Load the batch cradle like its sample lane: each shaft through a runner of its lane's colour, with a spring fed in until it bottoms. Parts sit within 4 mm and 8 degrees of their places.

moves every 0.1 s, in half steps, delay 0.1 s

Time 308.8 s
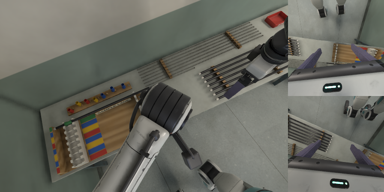C568 R575628309500600500423500437128e646552289 L501619265500600500423500436128e464563201

hold
B500500495
B500500481
R502500501 L502500501 B500500464
B500500449
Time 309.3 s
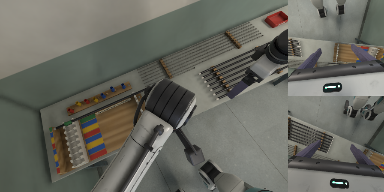C568 R582628309500600500419500441128e652552284 L506619269500600500419500441128e465563207

B501500440
R502500498 L502500500 B501500438
B500500442
R500500500 B500500452
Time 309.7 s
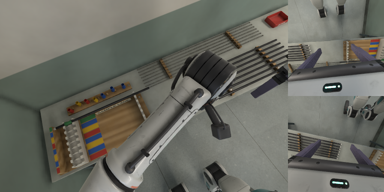C568 R606628306500600500410500457128e670552268 L523619281500600500410500457128e472563227

B500500466
B500500483
R496500502 L496500500 B505500499
B517500509
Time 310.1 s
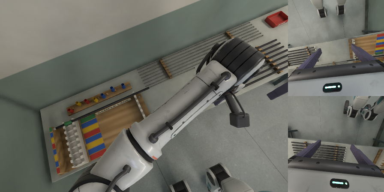C568 R613628304500600500407500463128e675552262 L529619284500600500407500463128e474563234

B532500516
B545501521
B553501524
R498500500 B556501526
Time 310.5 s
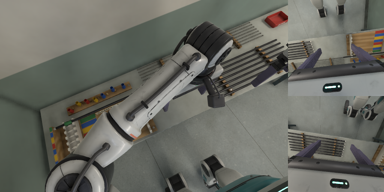C568 R598628323500600500410500457128e663552285 L516619298500600500410500457128e464563244

L498500500 B555501526
B550501523
B541501519
B528501513
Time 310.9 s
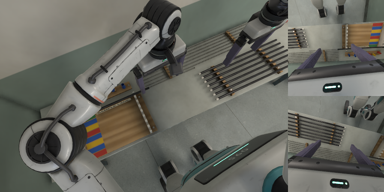C568 R579628345500600500413500451128e646552312 L498619314500600500413500451128e450563257

L505498497 B513501506
L505498497
hold
hold
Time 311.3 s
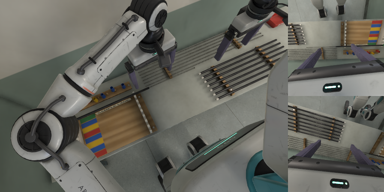C568 R576628348500600500413500450128e643552316 L496619316500600500413500450128e448563259

hold
hold
hold
hold
R500506500e500506500 L500506500e500506500
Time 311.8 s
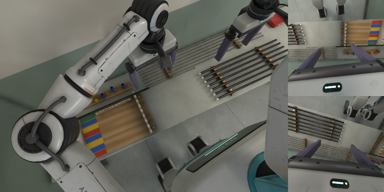C568 R576628348500600500413500450128e643552316 L496619316500600500413500450128e448563259

R500522500e500522500 L500522500e500522500
R500538500e500536500 L500538500e500538500
R500546500e500544500 L500546500e500544500
R500548500e500544502 L500548500e498546500
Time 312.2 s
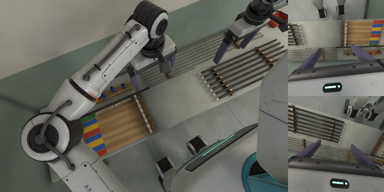C568 R576636348500600500413500450128e643559316 L496627316500600500413500450128e448570259

R500544500e500542502 L500544500e498542500
R500534500e500538500 L500534500e502536500
R500518500e500526498 L500518500e502524498
hold
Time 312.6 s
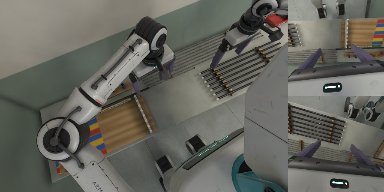C568 R576643348500600500413500450128e643567316 L496634316500600500414500450128e448578259

hold
L500500500
hold
hold
E512498
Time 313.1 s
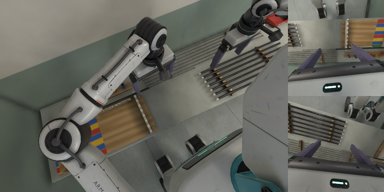C568 R576643348500600500413500450128e643567316 L496634316500600500413500450128e448578259

E537494
E566489
E583486
E578487
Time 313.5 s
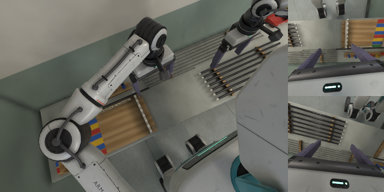C568 R576643348500600500413500450128e643567316 L496634316500600500413500450128e448578259

E554491
hold
hold
hold
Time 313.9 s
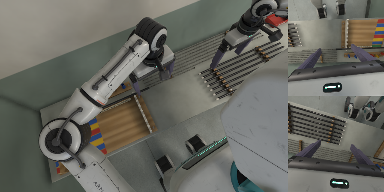C568 R576643348500600500413500450128e643567316 L496634316500600500413500450128e448578259

hold
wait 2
R511506498501506498460 L488510504505500503460
R525514495501514496460 L473524511513502506460
R543522490501524491460 L456540519521504509460
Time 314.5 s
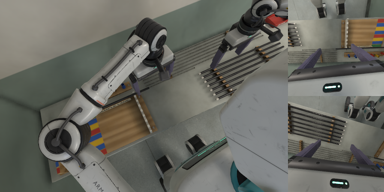C568 R577644347501600500412501453128e645568315 L494636317498600503413500450128e446579257

R559528486500532488460 L439554524527506513460
R579534482502544487460 L423568531536506519460
R596534482501556484460 L412576536541506522460
R612526485498566482460 L411576537541506522460e449538447
